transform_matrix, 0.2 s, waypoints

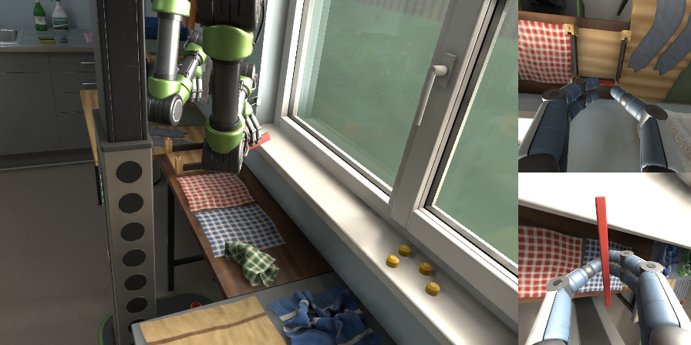R 312 97 250, 30 -34 -89, 25 -87 42, 3, tips 0 -10 144, 12 11 146, -12 10 146. L 217 470 282, 0 0 -100, 0 100 0, 16, tips 0 18 146, 12 -15 146, -12 -15 146. Base. Camera -235 -1039 822, 40 78 -48, 91 -41 10
right matrix: 0.919 0.253 0.302 0.312 0.352 -0.872 -0.341 0.097 0.177 0.420 -0.890 0.250; gripper: 0.003; thumb: 0.000 -0.010 0.144; index: 0.012 0.011 0.146; middle: -0.012 0.010 0.146
left matrix: -1.000 0.002 -0.001 0.217 0.002 1.000 0.000 0.470 0.001 0.000 -1.000 0.282; gripper: 0.016; thumb: 0.000 0.018 0.146; index: 0.012 -0.015 0.146; middle: -0.012 -0.015 0.146
base: 0.000 0.000 0.000

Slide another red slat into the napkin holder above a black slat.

right matrix: 0.958 0.192 0.212 0.284 0.249 -0.924 -0.290 0.167 0.140 0.331 -0.933 0.244; gripper: 0.000; thumb: 0.000 0.016 0.129; index: 0.012 -0.013 0.133; middle: -0.012 -0.014 0.134
left matrix: -1.000 0.002 0.000 0.217 0.002 1.000 0.000 0.470 0.000 0.000 -1.000 0.282; thumb: 0.000 0.017 0.145; index: 0.012 -0.016 0.147; middle: -0.012 -0.016 0.147
